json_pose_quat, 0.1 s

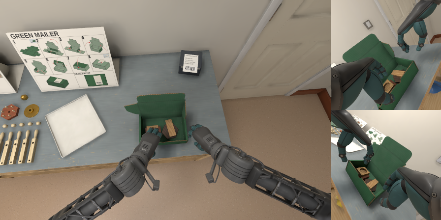R 345 -119 945, 16 14 -98, 85 49 21, 25, tips 15 27 124, 21 67 125, 4 68 125, -12 68 122. L 326 41 945, 18 -7 -98, -92 34 -19, 56, tips 15 -11 124, 21 -82 125, 4 -82 125, -12 -82 122. Base. Head 0 69. Camera 216 0 1616, 36 0 -93, 0 -100 0
{"right": {"position": [0.345, -0.119, 0.945], "rotation": [0.033, 0.494, 0.863, 0.102], "gripper": 0.025, "thumb": [0.015, 0.027, 0.124], "index": [0.021, 0.067, 0.125], "middle": [0.004, 0.068, 0.125], "ring": [-0.012, 0.068, 0.122]}, "left": {"position": [0.326, 0.041, 0.945], "rotation": [0.054, -0.567, 0.818, -0.080], "gripper": 0.056, "thumb": [0.015, -0.011, 0.124], "index": [0.021, -0.082, 0.125], "middle": [0.004, -0.082, 0.125], "ring": [-0.012, -0.082, 0.122]}, "base": [0.000, 0.000, 0.000], "head": [-0.001, 1.200]}

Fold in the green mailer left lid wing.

{"right": {"position": [0.338, -0.062, 0.943], "rotation": [0.049, 0.515, 0.852, 0.082], "gripper": 0.026, "index": [0.021, 0.066, 0.125], "middle": [0.004, 0.067, 0.125], "ring": [-0.012, 0.069, 0.122]}, "left": {"position": [0.316, 0.103, 0.949], "rotation": [0.050, -0.515, 0.851, -0.087], "ring": [-0.013, -0.082, 0.122]}, "head": [0.002, 1.199]}
